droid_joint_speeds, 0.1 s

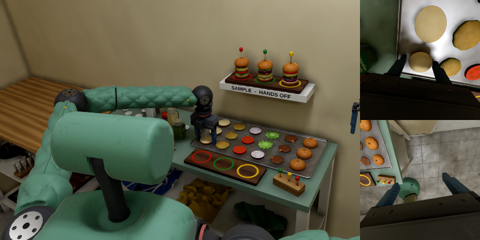R joints 144 88 -118 115 -77 112 -136, 548 -595 237, 0 0 -100, -26 -97 0, 110. L joints 102 21 -105 90 -79 79 -136, 819 -38 18, 0 0 -100, -39 -92 0, 68. Torso joints 532. Camera -365 -278 817, 83 24 -49, 21 -97 -12

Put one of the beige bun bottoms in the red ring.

[0.00, 0.00, 0.00, 0.00, 0.00, 0.00, 0.00, 0.00, 0.00, -0.01, 0.00, 0.00, 0.01, 0.01, 0.00, 0.59, -0.001]
